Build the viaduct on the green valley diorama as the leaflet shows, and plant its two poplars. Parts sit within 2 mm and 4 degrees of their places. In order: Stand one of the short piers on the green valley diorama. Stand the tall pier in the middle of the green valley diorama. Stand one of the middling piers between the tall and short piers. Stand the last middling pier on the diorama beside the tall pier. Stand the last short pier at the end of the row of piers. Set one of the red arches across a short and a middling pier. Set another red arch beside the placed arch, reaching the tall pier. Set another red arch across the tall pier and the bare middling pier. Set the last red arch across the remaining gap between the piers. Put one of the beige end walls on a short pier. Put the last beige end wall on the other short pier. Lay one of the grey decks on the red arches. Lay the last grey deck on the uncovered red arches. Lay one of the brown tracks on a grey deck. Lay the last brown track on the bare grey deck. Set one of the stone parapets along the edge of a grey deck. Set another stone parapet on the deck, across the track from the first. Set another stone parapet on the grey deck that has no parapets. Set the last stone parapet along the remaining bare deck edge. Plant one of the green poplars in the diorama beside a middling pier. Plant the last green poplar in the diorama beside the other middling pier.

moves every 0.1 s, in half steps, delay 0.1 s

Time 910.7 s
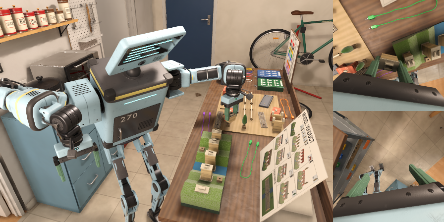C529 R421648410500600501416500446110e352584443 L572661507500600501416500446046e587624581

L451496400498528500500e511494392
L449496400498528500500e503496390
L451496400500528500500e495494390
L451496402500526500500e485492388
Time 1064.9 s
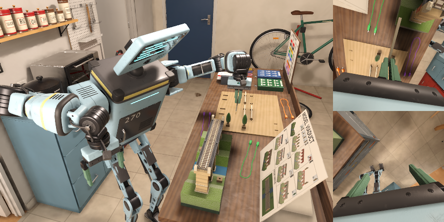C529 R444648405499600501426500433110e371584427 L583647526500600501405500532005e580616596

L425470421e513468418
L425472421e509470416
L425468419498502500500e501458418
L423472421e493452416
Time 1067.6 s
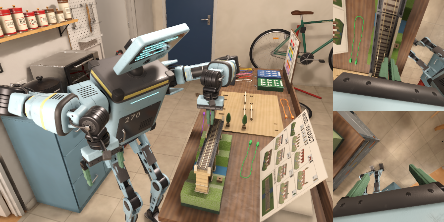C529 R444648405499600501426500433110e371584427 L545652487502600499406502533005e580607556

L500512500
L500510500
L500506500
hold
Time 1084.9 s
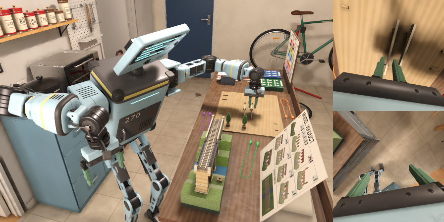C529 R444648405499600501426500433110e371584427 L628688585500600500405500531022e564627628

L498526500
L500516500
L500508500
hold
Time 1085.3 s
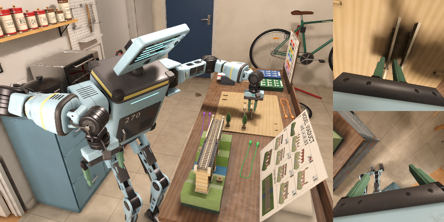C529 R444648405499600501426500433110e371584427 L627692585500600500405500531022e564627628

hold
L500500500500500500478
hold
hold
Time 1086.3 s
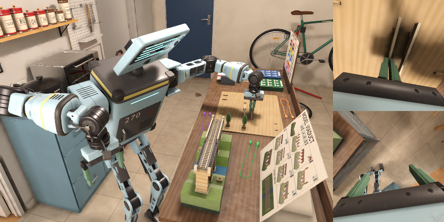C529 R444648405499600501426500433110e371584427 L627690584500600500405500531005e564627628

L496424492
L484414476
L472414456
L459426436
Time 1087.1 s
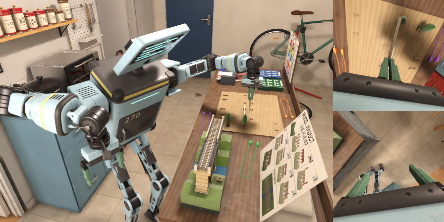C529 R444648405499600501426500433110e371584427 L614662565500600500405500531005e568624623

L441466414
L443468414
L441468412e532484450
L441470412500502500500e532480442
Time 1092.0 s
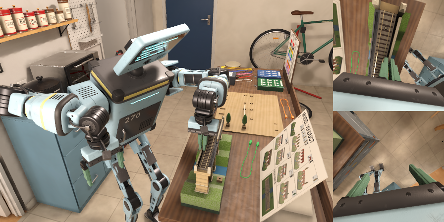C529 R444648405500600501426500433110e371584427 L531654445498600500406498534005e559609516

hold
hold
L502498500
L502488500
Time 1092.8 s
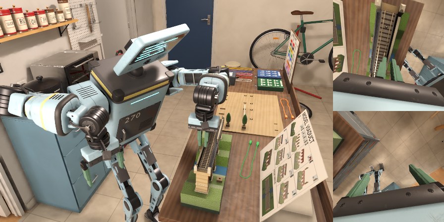C529 R444648405500600501426500433110e371584427 L533648448498600500406498534014e562605521

L551478586
L555490594
L557496596e553504596
L555500594502498502500e545506594
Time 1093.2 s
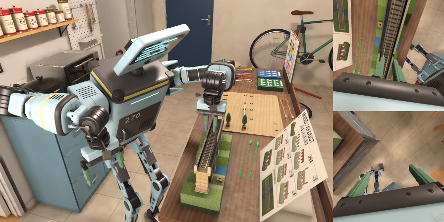C529 R444648405500600501426501433110e371584427 L544643466499600500406499533022e574605539

L555502594e539510598
L557504596
L557504596
L557506594
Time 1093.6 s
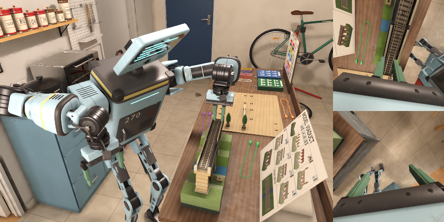C529 R444648405500600501426501433110e371584427 L556643487498600500406498533022e581608561

L555512594
L555516594e505520602
L555518592e499520602
L555522592e491522598
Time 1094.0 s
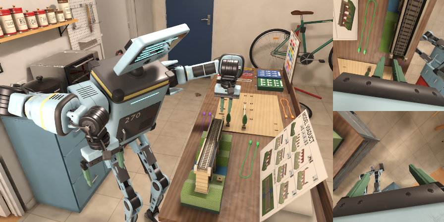C529 R444648405500600501426501433110e371584427 L568646507498600500406498533022e582613583

L555526592
L555532592502498500500
L555530590
L553536590
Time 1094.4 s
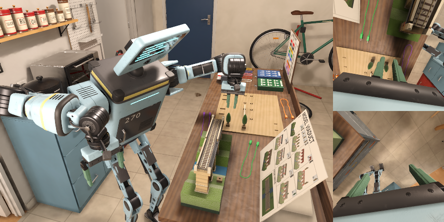C529 R444648405500600501426500433110e371584427 L580652526498600500405498532022e578619603

L553538588500500498500
L553540586
L551542586
L551544586
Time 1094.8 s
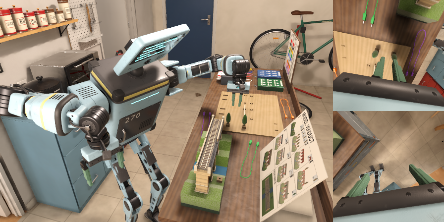C529 R444648405500600501426500433110e371584427 L592660545498600500405499532022e570624619

L551548586
L551548586502498498500
L551548586
L551548584
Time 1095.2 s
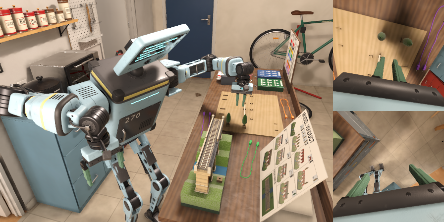C529 R444648405500600501426500433110e371584427 L603671564499600500405499531022e562626630

L549548584e474508530
L547544578e478508524
L543540570e484506518
L530530552e490504510
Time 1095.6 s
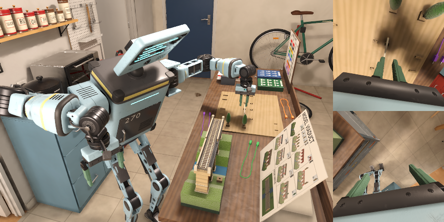C529 R444648405500600501426500433110e371584427 L613681581499600500405499531022e558627634

L520520534
L510510518
L504504510
L502502504
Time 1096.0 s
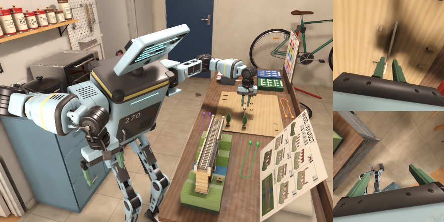C529 R444648405499600501426500433110e371584427 L617685588499600500405499531022e557627635

hold
hold
hold
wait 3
L500508498
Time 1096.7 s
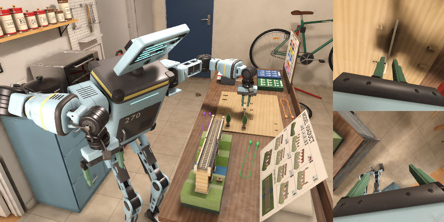C529 R444648405499600501426500433110e371584427 L617685588499600500405499531022e557627635

L500516498
L500524500
L500528500498500500500
L500524500
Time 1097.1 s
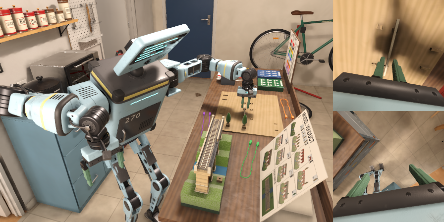C529 R444648405499600501426500433110e371584427 L617689588499600500405499531022e557627635

L500516500
hold
hold
L500500500500498500478
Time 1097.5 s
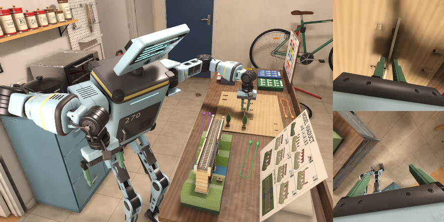C529 R444648405499600501426500433110e371584427 L617691587499600500405499531022e557627635

hold
L500500500500500500500
hold
hold
hold
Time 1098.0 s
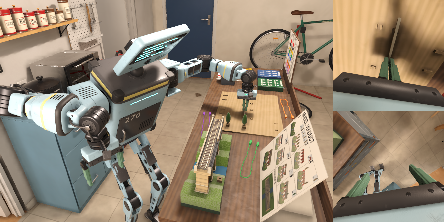C529 R444648405499600501426500433110e371584427 L617691587499600500405499531005e557627635

L500486500
L500468500
L498440498
L494420490
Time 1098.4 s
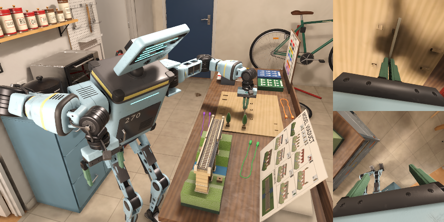C529 R444648405499600501426500433110e371584427 L617684587500600499405500531005e557627635

L484410470
L474414446
L463428426
L457444414
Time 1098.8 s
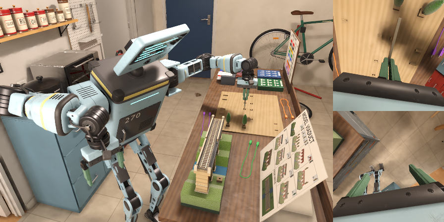C529 R444648405499600501426500433110e371584427 L612667577500600500405500531005e560626632

L455456408
L453462404
L451464404
L451466404500502500500
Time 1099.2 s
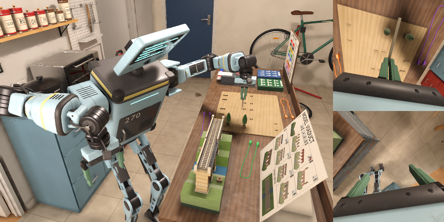C529 R444648405499600501426500433110e371584427 L602658557500600500405500531005e568624623

Re498500500 L451468402e539480438
L451468402
L451468402
L449474402498502502500
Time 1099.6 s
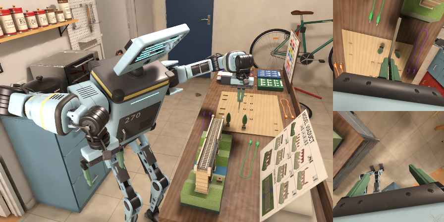C529 R444648405499600501426500433110e371584427 L591651536500600501405500531005e576620608

L451474402
L451476402e523476412
L449480400e519474408
L449482400e513474404
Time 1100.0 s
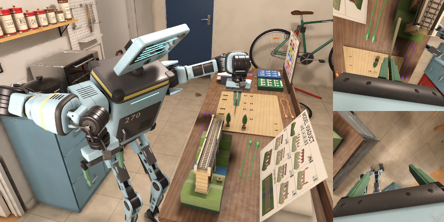C529 R444648405499600501426500433110e371584427 L580646515499600500405499532005e582615588

L449486400e507476400
L449488400e501480400
L449492398500502500500e493480396
L449494398e487482400
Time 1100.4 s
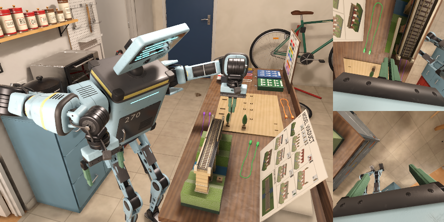C529 R444648405499600501426500433110e371584427 L569643493499600500405499533005e582610566

L449494400e479482400
L449496400498500498500
L449500400
L449498398
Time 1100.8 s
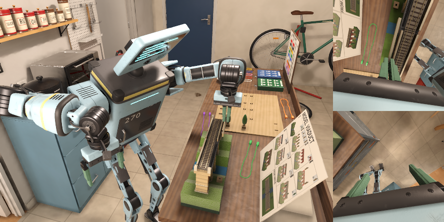C529 R444648405499600501426500433110e371584427 L558642472500600500406499533005e576607544

L449500398498502500500
L449502400e443490406
L451506406e439490415
L457510416
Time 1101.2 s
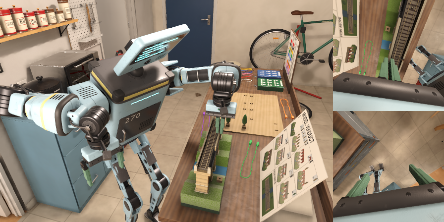C529 R444648405499600501426500433110e371584427 L546643451499600500406499534005e564605524

L469514440
L484520464
L496516484
L500510496500500500500
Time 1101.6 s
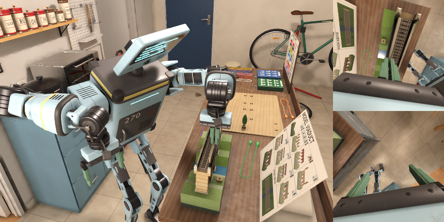C529 R444648405499600501426500433110e371584427 L542646441500600500406500534005e557607516

hold
hold
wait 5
L500508498
L502516496
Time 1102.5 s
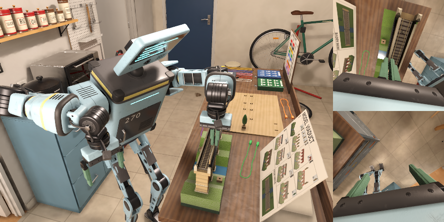C529 R444648405500600501426500433110e371584427 L542647441500600500406500534005e557607515

L502520496
L502518496
L502516498
L502514500
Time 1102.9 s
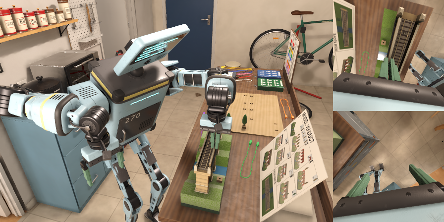C529 R444648405499600501426500433110e371584427 L542651440499600500406499534005e558610515

L500512500
L500512500
L500512500
L500510500
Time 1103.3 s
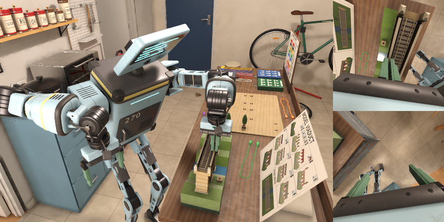C529 R444648405500600501426500433110e371584427 L542654441500600500406500534005e558611515

L500506500
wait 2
L500502500
L500500500500500500510
L500500500500500500508
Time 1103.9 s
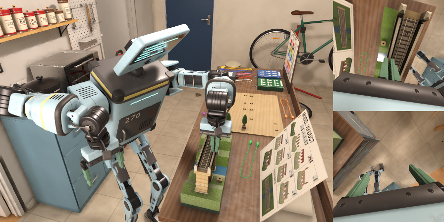C529 R444648405499600501426500433110e371584427 L542654441500600500406500534010e558611515

hold
hold
L500498500
L502486500
L504472504
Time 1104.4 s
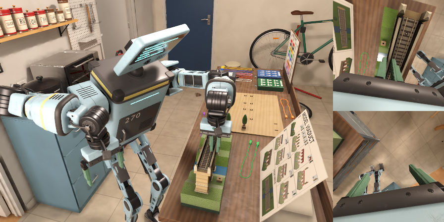C529 R444648405499600501426500433110e371584427 L542654441500600500406500534013e558611515

L514458522e512474520
L526452546500498500530e528470540
L543460570500490500500e547478562
L553478586500484502500e559496578
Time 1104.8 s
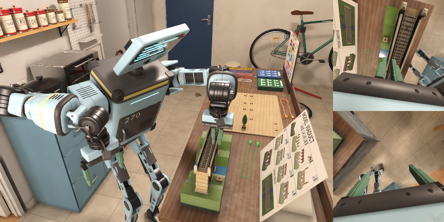C529 R444648405500600501426500433110e371584427 L546645447500600500405500532024e564606523

L559490592500484502500e559500588
L559496594502484500500
L557502596502486500500
L555504596502486500500
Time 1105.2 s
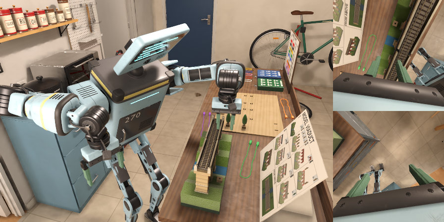C529 R444648405500600501426500433110e371584427 L559643467500600500402500521043e576607543

L551508596500486500500
L547512598500486500500e527514598
L543516600500486502500e521516604
L537520600498486502500e515522608
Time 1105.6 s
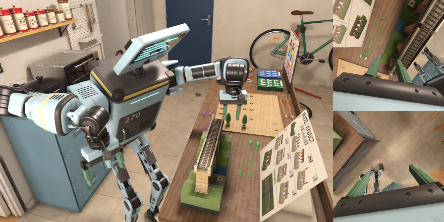C529 R444648405500600501426501433110e371584427 L570645488500600499401500510043e582610565

L531526598488488500500e505524622
L527532596480488500500
L521534596478486500500
L517534594476488500500
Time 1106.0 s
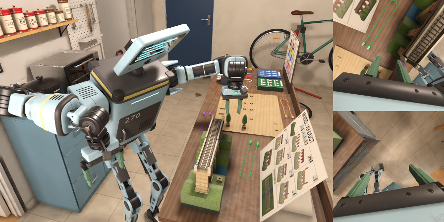C529 R444648405500600501426501433110e371584427 L576651509500599489400500500043e581617593

L511540594476488500500
L509544594478488500500
L507544594478488498500
L507544592478488498500
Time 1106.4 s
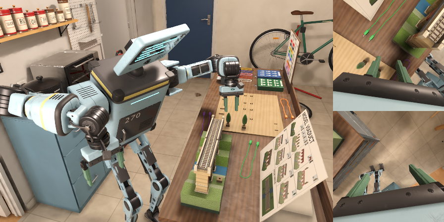C529 R444648405500600501426501433110e371584427 L579660529502596471400500491043e568624623

L507542588474486496500
L507542582472484496500e381518601
L505542576480488496500e391518579
L505542566488494498500e416514549
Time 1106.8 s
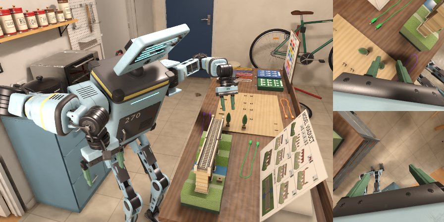C529 R444648405500600501426501433110e371584427 L580669547509589454402499481043e544628645

L502538546
L502530526
L502520512
L500510504
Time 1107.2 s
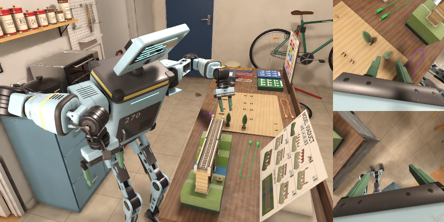C529 R444648405500600501426500433110e371584427 L581676556510587451402499479043e536629649

L500504500
hold
hold
hold
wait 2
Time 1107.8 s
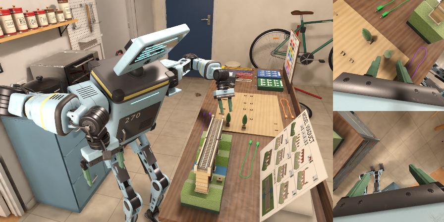C529 R444648405499600501426500433110e371584427 L581677556510587452402499479043e536629649

hold
L502506494
L506514488
L508528480500498498500
L510538474
L508540474
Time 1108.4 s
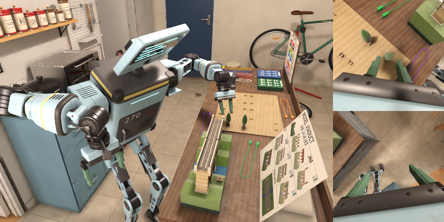C529 R444648405499600501426500433110e371584427 L582681553511587452402500478043e541628647

L506534480
L502524488
L502514492
hold
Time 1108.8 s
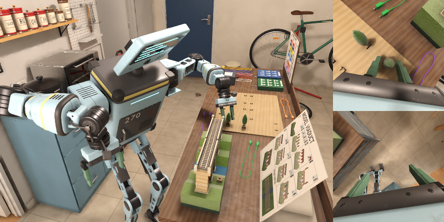C529 R444648405499600501426500433110e371584427 L583688549511587452402500478043e545628644

L500502500
hold
L500500500500500500460
L500500500500500500460
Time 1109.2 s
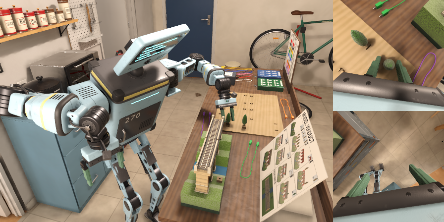C529 R444648405499600501426500433110e371584427 L583688549511587452402500478038e545627644

L500500500500500500461
hold
hold
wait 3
L500492500e496508504
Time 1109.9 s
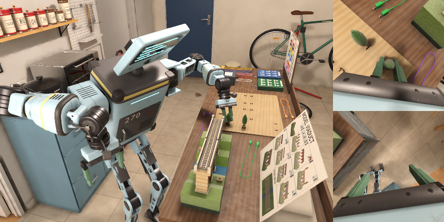C529 R444648405499600501426500433110e371584427 L583688549511587452402500478025e545627644

L500480500
L500460500
L500446500
L500438500
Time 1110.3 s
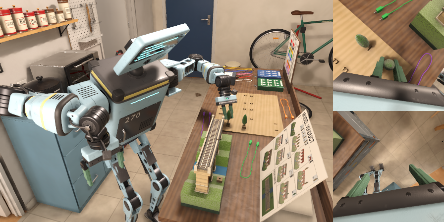C529 R444648405500600501426500433110e371584427 L583680549511587452402500478025e544628645

L500440498
L500456498
L500474498e502508500
L500488500
